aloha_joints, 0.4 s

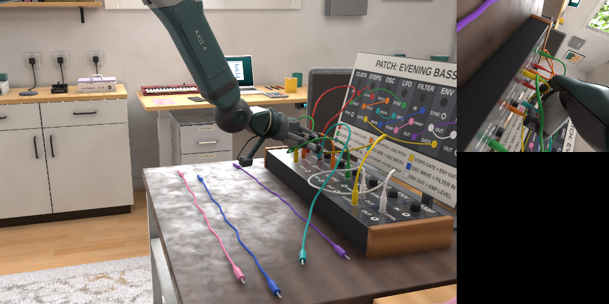R joints 14 65 87 -45 -76, 769 -203 913, 56 -74 -38, 80 60 0, 0, tips 17 36 106, 20 54 108, 7 45 63. Torso joints 705. Camera -10 -821 1188, 61 75 -28, 78 -63 -1
[0.239, 1.141, 1.519, -0.781, -1.331, 0.00, 0.017, 0.036, 0.106, 0.020, 0.054, 0.108, 0.007, 0.045, 0.063, 0.705]

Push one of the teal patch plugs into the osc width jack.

[0.231, 1.169, 1.524, -0.878, -1.384, 0.01, 0.019, 0.045, 0.101, 0.021, 0.045, 0.103, 0.007, 0.045, 0.063, 0.705]
